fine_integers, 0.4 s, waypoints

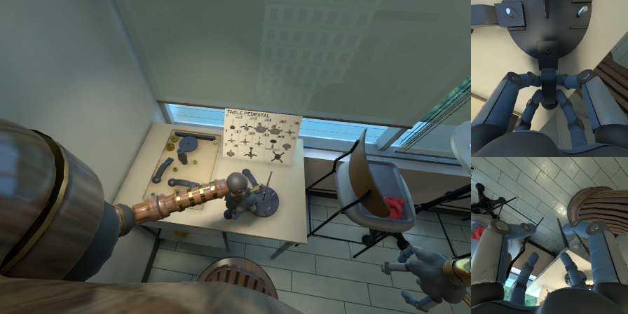R 305 -501 1133, 0 0 -100, 0 100 0, 80, tips 0 -50 179, 50 0 179, 0 50 179, -50 0 179. L 425 103 943, 4 -5 -100, -7 -100 5, 33, tips 0 27 177, 26 -5 177, 4 -26 177, -25 3 176. Base. Camera 101 18 1903, 52 17 -84, 31 -95 0
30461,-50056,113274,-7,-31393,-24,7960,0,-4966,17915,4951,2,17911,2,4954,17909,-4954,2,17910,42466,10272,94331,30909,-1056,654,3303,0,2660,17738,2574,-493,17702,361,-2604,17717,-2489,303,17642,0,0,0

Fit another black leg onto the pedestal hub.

30366,-49966,113340,-8,-31407,-22,7944,0,-4960,17918,4960,2,17923,1,4963,17921,-4963,3,17922,42612,10278,94171,30951,-1141,638,1800,200,661,16605,81,1614,16109,-1517,0,16017,-167,-1524,16184,-6,-6,-1
